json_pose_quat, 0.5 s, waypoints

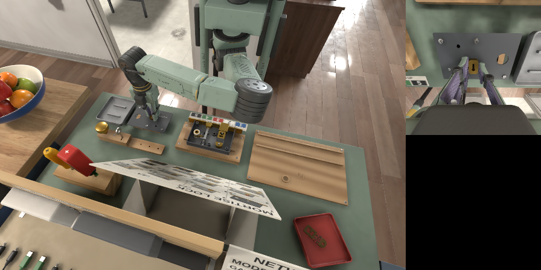R 491 -243 41, 0 0 -100, 0 -100 0, 20. Base. Camera 931 109 687, -51 -17 -84, -28 96 -2
{"arm": {"position": [0.491, -0.243, 0.041], "rotation": [0.000, -1.000, -0.001, 0.000], "gripper": 0.020}, "base": [0.000, 0.000, 0.000]}

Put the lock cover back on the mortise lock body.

{"arm": {"position": [0.492, -0.233, 0.080], "rotation": [0.000, -1.000, -0.001, -0.001], "gripper": 0.009}}
